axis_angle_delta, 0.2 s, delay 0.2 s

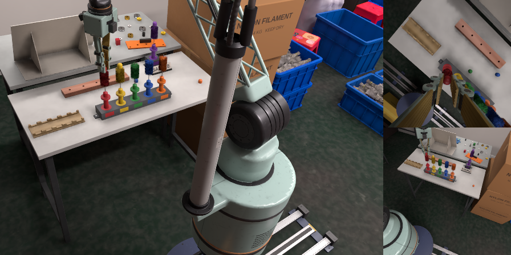R 765 130 1027, 0 0 -100, 57 -82 0, 20. Base. Camera -435 635 1858, 56 -49 -67, -57 -81 11

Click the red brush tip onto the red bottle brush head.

position: 0.0 0.0 -0.5; gripper: 0.0
base: 0.0 0.0 0.0
